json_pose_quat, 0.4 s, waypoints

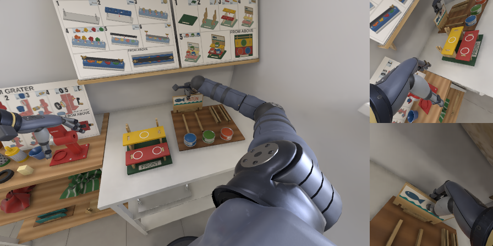R 601 -575 116, 19 -12 -97, 81 -54 23, 2, tips 15 39 124, 21 56 126, 4 56 125, -12 57 122, -28 67 109. L 608 17 213, 0 0 -100, -37 93 0, 96, tips 15 12 123, 21 -106 124, 4 -106 125, -13 -107 122, -28 -104 102. Base. Head -45 44. Camera 108 -58 592, 51 -51 -70, -71 -71 0
{"right": {"position": [0.601, -0.575, 0.116], "rotation": [0.100, 0.875, 0.471, 0.056], "gripper": 0.002, "thumb": [0.015, 0.039, 0.124], "index": [0.021, 0.056, 0.126], "middle": [0.004, 0.056, 0.125], "ring": [-0.012, 0.057, 0.122], "little": [-0.028, 0.067, 0.109]}, "left": {"position": [0.608, 0.017, 0.213], "rotation": [0.000, 0.190, -0.982, -0.001], "gripper": 0.096, "thumb": [0.015, 0.012, 0.123], "index": [0.021, -0.106, 0.124], "middle": [0.004, -0.106, 0.125], "ring": [-0.013, -0.107, 0.122], "little": [-0.028, -0.104, 0.102]}, "base": [0.000, 0.000, 0.000], "head": [-0.787, 0.769]}

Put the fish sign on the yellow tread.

{"right": {"position": [0.601, -0.568, 0.143], "rotation": [0.101, 0.875, 0.470, 0.056], "gripper": 0.000, "thumb": [0.014, 0.050, 0.121], "index": [0.020, 0.052, 0.125], "middle": [0.005, 0.051, 0.122], "ring": [-0.012, 0.057, 0.121]}, "left": {"position": [0.607, 0.017, 0.213]}}
